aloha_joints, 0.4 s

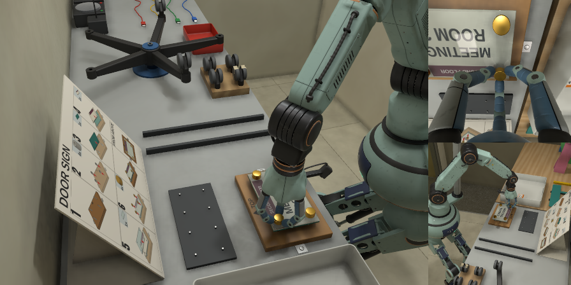R joints -52 27 101 -12 47 -26, 286 394 60, 0 -1 -100, 6 100 -1, 19, tips 0 -17 147, 16 9 147, -15 9 148. Torso joints 189. Base. Camera 330 965 724, 14 -76 -64, -98 -18 1
[-0.915, 0.464, 1.763, -0.207, 0.816, -0.460, 0.14, 0.000, -0.017, 0.147, 0.016, 0.009, 0.147, -0.015, 0.009, 0.148, 0.189, 0.000, 0.000, 0.000]

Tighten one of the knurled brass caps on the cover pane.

[-0.915, 0.465, 1.763, -0.207, 0.815, -0.402, 0.00, 0.000, 0.006, 0.132, -0.013, -0.007, 0.125, 0.012, -0.007, 0.126, 0.189, 0.000, 0.000, 0.000]
